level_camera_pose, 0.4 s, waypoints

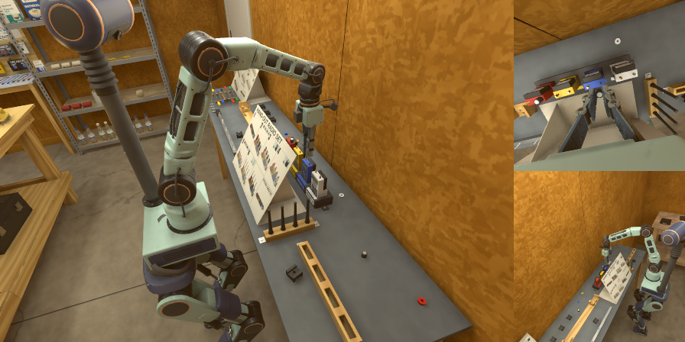R 138 555 823, 0 100 -1, 27 -1 -96, 15. Base. Camera 1590, -5 61 79, 100 9 0
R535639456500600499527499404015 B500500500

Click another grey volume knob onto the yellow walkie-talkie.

R531642476500600500528500404000
